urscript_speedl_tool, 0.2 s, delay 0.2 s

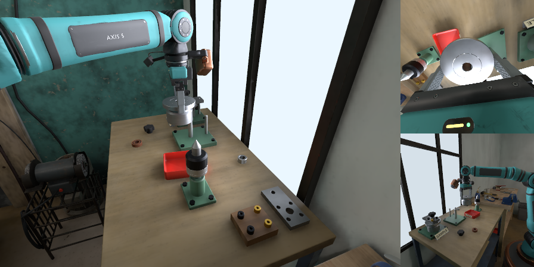R -74 244 643, 0 100 0, -19 0 98, 109. Camera 437, -1 49 87, 100 1 0

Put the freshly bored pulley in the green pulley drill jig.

speedl(in_tool([-0.076, 0.114, 0.011, 0.01, 0.01, -0.30]), a=5)
rq_move(93)
